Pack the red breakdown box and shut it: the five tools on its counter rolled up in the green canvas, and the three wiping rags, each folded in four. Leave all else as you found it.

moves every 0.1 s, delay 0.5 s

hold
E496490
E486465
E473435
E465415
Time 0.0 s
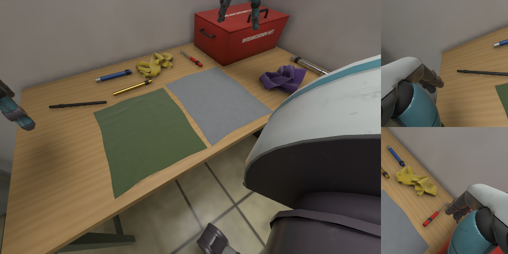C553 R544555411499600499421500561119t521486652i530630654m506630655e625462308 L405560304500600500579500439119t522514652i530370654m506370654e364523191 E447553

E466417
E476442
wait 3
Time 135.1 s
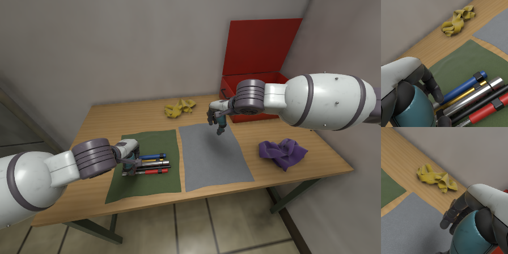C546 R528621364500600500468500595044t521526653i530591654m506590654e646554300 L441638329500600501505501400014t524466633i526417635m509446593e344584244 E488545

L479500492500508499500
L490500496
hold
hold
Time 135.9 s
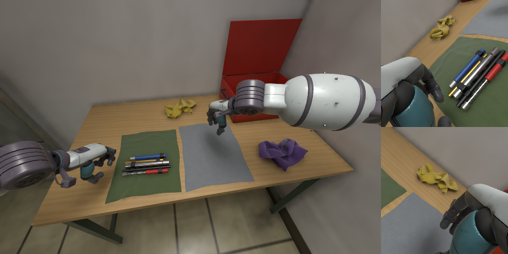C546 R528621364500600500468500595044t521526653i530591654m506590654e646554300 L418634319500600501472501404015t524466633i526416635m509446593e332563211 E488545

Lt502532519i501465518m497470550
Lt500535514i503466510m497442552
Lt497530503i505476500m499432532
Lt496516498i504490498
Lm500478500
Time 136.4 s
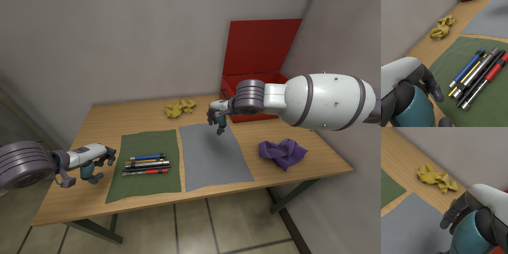C546 R528621364500600500468500595044t521526653i530591654m506590654e646554300 L418634319500600500472500404019t524469637i525413641m509446597e332563211 E488545

Lt499503499m500493500
hold
hold
hold
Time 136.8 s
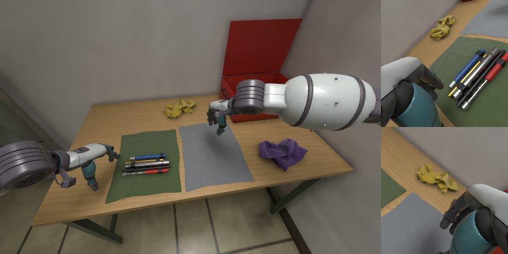C546 R528621364500600500468500595044t521526653i530591654m506590654e646554300 L418634319500600500472500404110t523509653i528374655m506382655e332563211 E488545

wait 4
R496501496 Lt500492502i500501500m500502500
R492501492500499500500i500499500m500499500 L501501499t500489502i500504500m500506500
R487502487 L502501497t500487501i500506500m500509500
R485502485500498500500t500501500 L502501496500499500500t500488500i500505499m500510500
R483503483500498500500i500499500 L502500497t500490500m500510500
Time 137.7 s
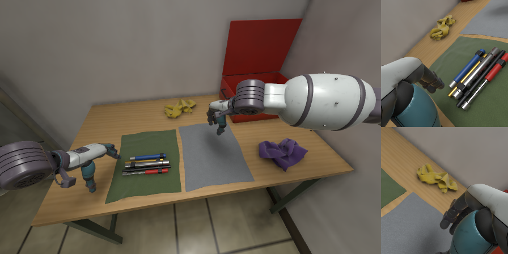C546 R528621364500600500468500595044t521526653i530591654m506590654e646554300 L418634319500600500472500404119t522514652i530373655m506370655e332563211 E488545

R483503483500498500500i500499500m500499500 L502500497500499500500t500490500i500505499m500510500
R483503483500498500500t500503500i500498500e490502510 L503501497500499500500t500490500i500507499m500511500
R483503483500498500500t500501500i500499500e490502510 L503501496t500489500i500510500m500511500
R482504483500498500500t500503500i500499500e489503511 L503501496500499500500t500490500i500510500m500511500
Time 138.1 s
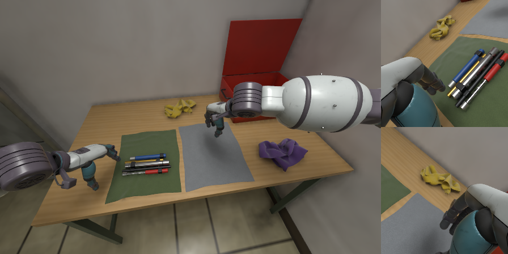C546 R524622360500600500467500594043t521526653i530590654m506590654e645554301 L419634318500600500472500404101t522501654i529381656m506377655e332563211 E488545

R483505482500498500500t500501500m500499500 L502501496t500491500i500510500m500511500
R483505483t500503500i500498500 L503502496501499500500t500492500i500510500m500511500
R483505483500498500500t500500499i500499500 L503502497t500492500i500511500m500511500
R483505483500498500500t500499500m500499500 L503502496t500492500i500511500m500511500
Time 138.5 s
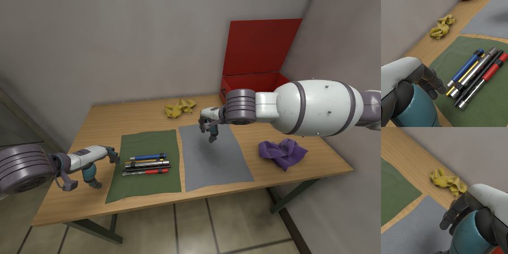C546 R517623354500600500464500593040t521528653i530588654m506589654e642556305 L420634317500600500474500403077t522488653i529390655m506391655e332563211 E488545

R483505483501498501500t500499500 L503502496500499500500t500498500i500507500m500505500
R483506484501498501500t500502500i500499500e487507510 L503503496t500498500i500505500m500504500
R483507483t501507499i500496499m500499500e485505512 L504503496500499500500t500501500i500501500m500501500
R483506483500498500500t500501500i500499500m500500501 L504503496501499500500t500496499i500504499m500503499
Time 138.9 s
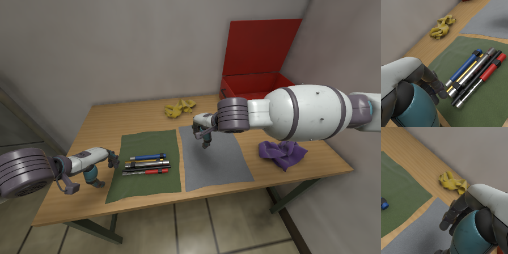C546 R510625347500600501462499593037t521530653i530587654m506588654e637558309 L421635316500600501475501403053t522477653i529403655m506405655e332563210 E488545

R483506483t500504500i500498500m500498500 L504503496t500499500i500502500m500501500
R484507484500498500500t499497501i500502501m500499500 L504503496501499500500t500498500
R483507484t500498500 L504503496t500494499i500504500m500502500
R484508484501498500500i500501500 L504503496t500499500i500501500m500501500
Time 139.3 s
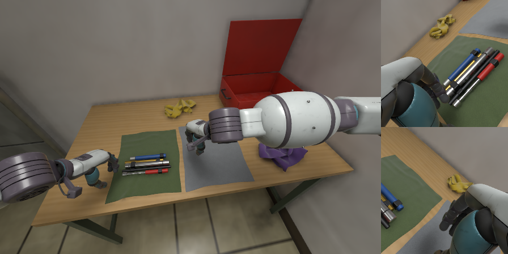C546 R504627340499600502459498591036t521530653i530586654m506587654e632561313 L422636314500600501476501403039t522472654i529412655m506413655e332564210 E488545

R483508483t500499500 L504504496m499500500
R484508484e482509511 L504504496501499499500m500499500
R484508484500499501500 L505504496
R486507487 L504503496
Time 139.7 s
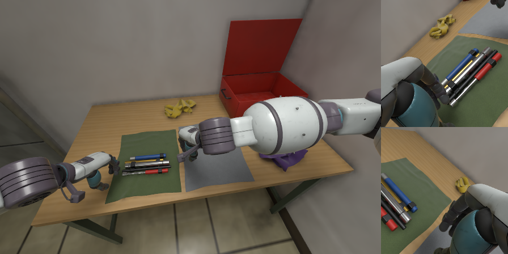C546 R497629334499600502457498590033t522532653i530585655m506586654e626564318 L424637312500600503478503403035t522470653i529414655m506415655e332565210 E488545

R489507489500499500500 L504503496
R491505491501499500500 L503503497
R492505492 L502503498501499500500
R492505492 L502503498
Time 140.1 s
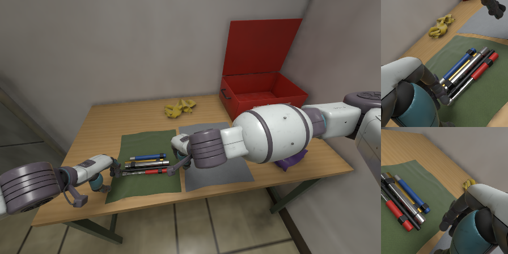C546 R490633327499600503456497590035t521531653i530585654m506586654e618569322 L425638311501600503479503402033t522469653i529416655m506415654e332566209 E488545

R492505492500499500500 L503503497
R493506492 L503503498e500499503
R493506493501499501500 L503503498
R492506493e491504504 L503503498
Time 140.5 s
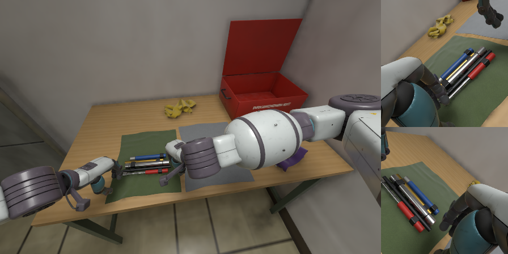C546 R486635323498600503455496589035t521531653i530585654m506586654e613573325 L427640310501600504479504402033t522469653i529415655m506415654e332566209 E488545

R492506493e490504504 L503504497501500500500
R492506493500499500500 L503504497
R493507492 L503505497
R493507493 L503504498
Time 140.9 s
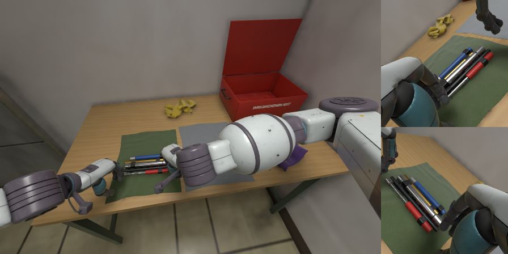C546 R483637320498600504454496589035t521531653i530585654m506586654e609576326 L428641309501600504480505402034t522469653i529415655m506415654e332567209 E488545

R493507493501500500500 L503504498
R493507494 L503504498501499500500
R493508493501499500500 L503505498
R493508493 L503505497
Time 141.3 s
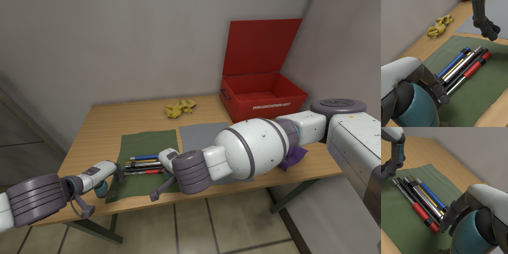C546 R480640317497600504453495588035t521531653i530585654m506586654e605578327 L429642308501600505480505402034t522469653i529415655m506415654e332567210 E488545

R493508493 L503504497
R495506495500500501500 L503504498
R496505496 L502503499501500500500
L501502499
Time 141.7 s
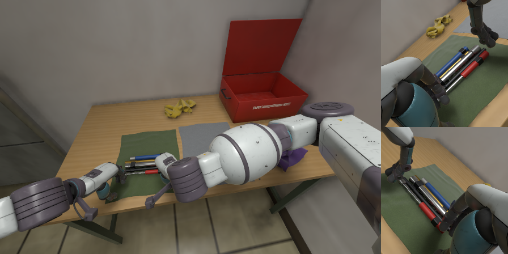C546 R477643314497600505453494588035t521531653i530585654m506586654e601582328 L430644307501600506480506402034t522469653i529415655m506415654e333569210 E488545

hold
hold
hold
R500504499e499499501 L500503500
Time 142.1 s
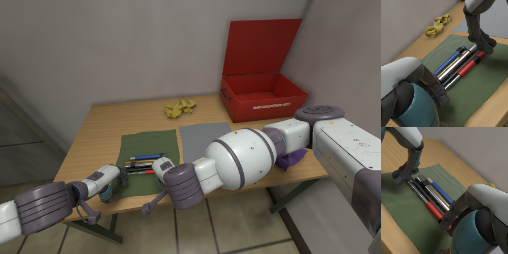C546 R475645312497600506452494588035t521531653i530585654m506586654e598585328 L431646306501600506481507402034t522469653i529415655m506415654e333570210 E488545

R500507499 L500507500
R500512498 L500511500
R501514498 L500514501
R501516497 L500515501
R500515498501500500500 L501514500
